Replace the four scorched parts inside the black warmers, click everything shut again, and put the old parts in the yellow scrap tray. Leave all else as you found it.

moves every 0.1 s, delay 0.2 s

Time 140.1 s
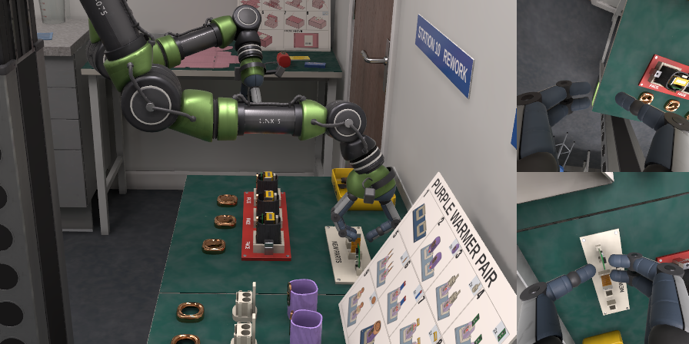C524 R553662543489599491401490510017t500482629i512516630m488516630e457593541 L500643667504600498521497402033t500526631i512476632m488476632e418599646

Lt500525502
Lt500514498i500487498m500487498
Li500496499
hold
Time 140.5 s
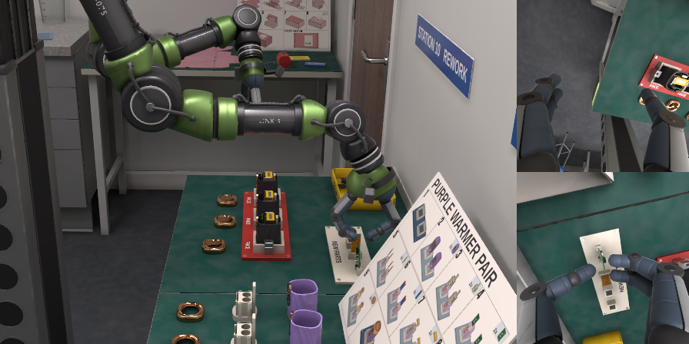C524 R553662543489599491401490510017t500482629i512516630m488516630e457593541 L500643667504600498521497402122t500569647i512430648m488430648e418599646

R499501500 Lt500496500i500504500m500504500
R498508500 Lt500488500i500512500m500512500
R496516500 Lt500488500i500511500m500512500
R496521500 Lt500489499i500510499m500511499
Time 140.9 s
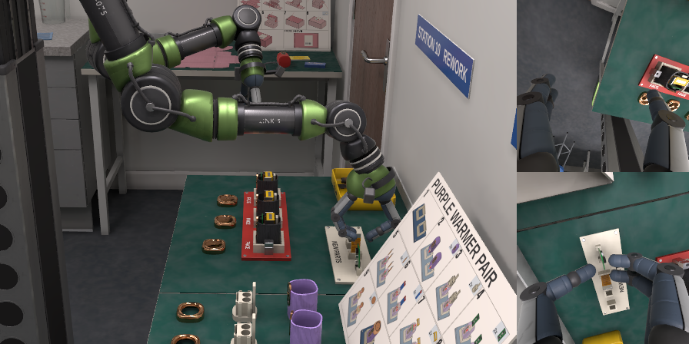C524 R553662543489599491401490510017t500482629i512516630m488516630e457593541 L500643667504600498521497402126t500574646i512427647m488427647e418599646

R497520500 Lt500489500i500511500m500511500
R498514500 Lt500489500i500511500m500512500
Lt500488500i500512500m500512500
Lt500489500i500511500m500512500
